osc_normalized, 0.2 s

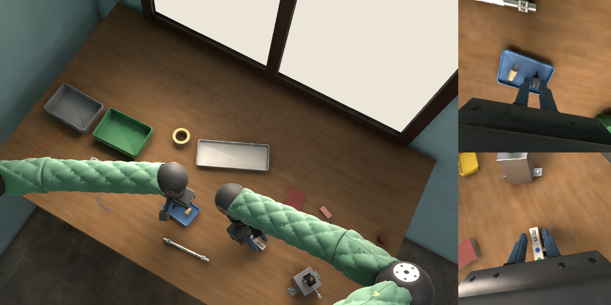R 570 -292 24, -23 -55 -81, -92 39 0, 31. L 605 -15 24, 0 0 -100, 17 99 0, 19. Camera 242 -249 1471, 36 9 -93, 33 -94 4

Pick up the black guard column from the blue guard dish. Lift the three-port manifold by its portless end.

[-0.009, -0.021, -0.032, 0.000, 0.000, 0.000, 0.43, 0.000, -0.004, -0.031, 0.000, 0.000, 0.000, 0.65]
